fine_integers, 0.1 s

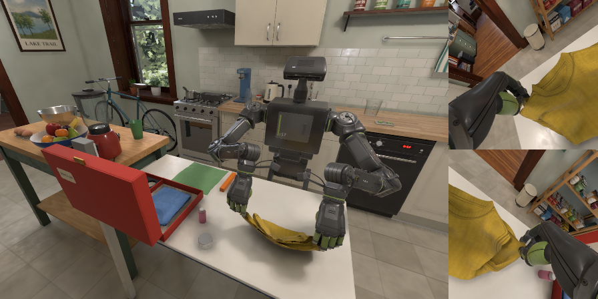R 565 -90 928, -12 1 -99, 99 1 -12, 0, tips 16 49 120, 23 59 126, 5 37 120, -13 47 121, -28 49 109. L 583 166 926, -9 0 -100, -100 0 9, 0, tips 12 -57 116, 22 -54 124, 3 -62 126, -13 -53 122, -28 -55 109. Base. Camera 1110 73 1469, -81 -37 -45, -41 91 1
56537,-9032,92842,-21471,-21652,1161,0,1589,4902,12031,2265,5881,12599,504,3745,11969,-1294,4704,12148,-2807,4903,10905,58291,16592,92603,21687,-21752,-948,0,1164,-5689,11641,2224,-5448,12447,266,-6207,12596,-1251,-5280,12177,-2786,-5460,10906,0,0,0

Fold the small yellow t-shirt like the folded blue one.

56003,-8955,94637,-21513,-21688,1076,0,2098,7798,10039,1909,3164,11311,511,3562,11867,-1294,4696,12148,-2798,4899,10906,57621,16661,94487,21756,-21809,-858,0,2013,-7761,10221,1965,-3361,11412,473,-4717,11968,-1252,-5273,12178,-2778,-5456,10907,-1,-2,2
